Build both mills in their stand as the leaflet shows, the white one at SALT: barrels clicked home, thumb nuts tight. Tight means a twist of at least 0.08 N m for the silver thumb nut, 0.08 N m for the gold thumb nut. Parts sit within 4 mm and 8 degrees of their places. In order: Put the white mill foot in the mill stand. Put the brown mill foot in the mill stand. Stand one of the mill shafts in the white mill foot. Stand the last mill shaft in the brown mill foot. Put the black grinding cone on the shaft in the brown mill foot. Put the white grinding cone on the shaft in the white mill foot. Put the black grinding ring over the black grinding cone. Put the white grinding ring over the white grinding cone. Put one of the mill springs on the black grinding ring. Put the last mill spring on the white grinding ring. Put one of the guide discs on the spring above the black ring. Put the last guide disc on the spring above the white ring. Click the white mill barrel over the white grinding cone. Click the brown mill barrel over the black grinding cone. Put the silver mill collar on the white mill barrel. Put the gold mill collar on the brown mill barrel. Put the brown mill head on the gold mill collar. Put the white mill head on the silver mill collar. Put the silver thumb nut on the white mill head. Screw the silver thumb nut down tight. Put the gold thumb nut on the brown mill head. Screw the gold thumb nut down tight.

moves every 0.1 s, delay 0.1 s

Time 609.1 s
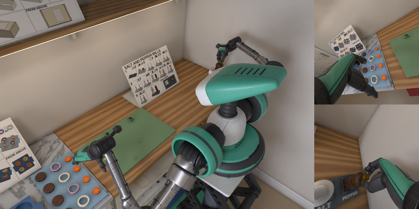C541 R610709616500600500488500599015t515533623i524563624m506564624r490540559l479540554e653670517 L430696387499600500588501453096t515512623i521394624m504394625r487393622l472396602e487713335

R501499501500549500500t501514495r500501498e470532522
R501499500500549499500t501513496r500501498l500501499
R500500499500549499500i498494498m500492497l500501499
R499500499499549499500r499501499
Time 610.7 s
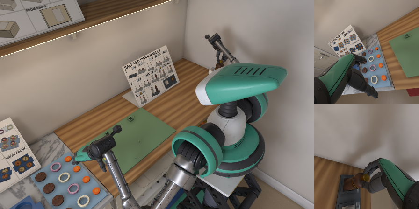C541 R611709616500600500589500545019t515530624i524564625m506565625r490543556l478542551e625686532 L430696387499600500588501453096t515512623i521394624m504394625r487393622l472396602e487713335

Rt500498500i500503500m500503500
Rt500494500i500505500m500505500r500498504l500499503
Rt500494500r500499503
Ri500503500m501503500r500498507l501498506
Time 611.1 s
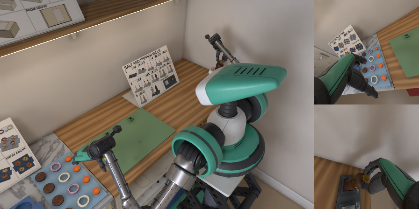C541 R611709616500600500589500545028t514525624i524569625m506569625r490542558l478541552e625686532 L430696387499600500588501453096t515512623i521394624m504394625r487393622l472396602e487713335

Rr500500504
R500499500500490500500i500501500r500500504l500500503e514497496
R500500500500471500500r500500502l500500502
R501500500500457500500r500500502
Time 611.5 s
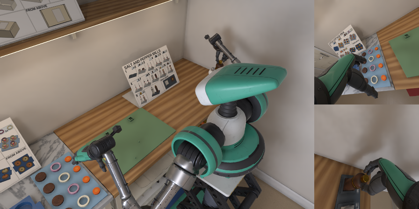C541 R610709617500600500584500554033t514523624i524571625m506571625r490542563l478540557e627686531 L430696387499600500588501453096t515512623i521394624m504394625r487393622l472396602e487713335

R501499499500452501500
R500498499499451501500r500499501l501500501
R499498499499450501500r500499501
R498499499500450501500
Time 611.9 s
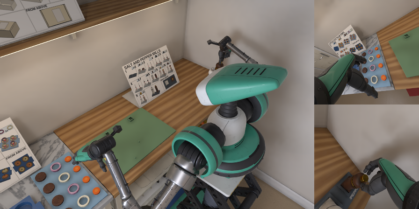C541 R610709616501600499531500595033t514522624i524571625m507571625r490541565l479539559e646679523 L430696387499600500588501453096t515512623i521394624m504394625r487393622l472396602e487713335

R499499499500451502500r500500501
R501499500500452502500r500500501
R502499501500452502500
R501499500500451501500
